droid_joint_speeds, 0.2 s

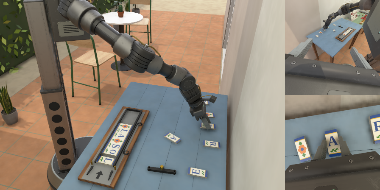R joints 57 47 -89 55 -31 -20 -66, 637 -549 19, 47 -21 -86, -40 -91 1, 34. L joints 18 63 27 140 -64 41 -98, 340 257 495, 16 -93 -33, -98 -11 -17, 110. Torso joints 905. Camera 102 -1443 798, 19 83 -53, 97 -23 0

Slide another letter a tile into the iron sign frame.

[0.07, 0.37, 0.06, 0.61, -0.16, -0.21, 0.13, 0.82, 0.00, 0.00, 0.02, 0.02, 0.00, 0.00, 0.02, 0.00, 0.000]
